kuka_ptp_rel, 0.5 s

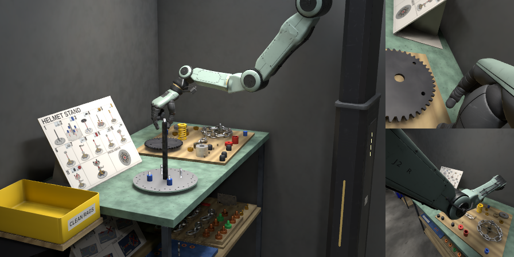R joints 3 31 63 34 -73 -60, 730 88 80, 3 5 -100, 60 80 6, 16, tips 19 31 148, 20 81 150, 8 52 89, -13 48 79. Torso joints 777. Camera -607 2163 763, 48 -84 -27, -87 -49 0

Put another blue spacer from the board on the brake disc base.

PTP_REL {A1 5.95, A2 4.68, A3 -11.16, A4 0.69, A5 6.26, A6 -2.77}
GRIP(15.8)
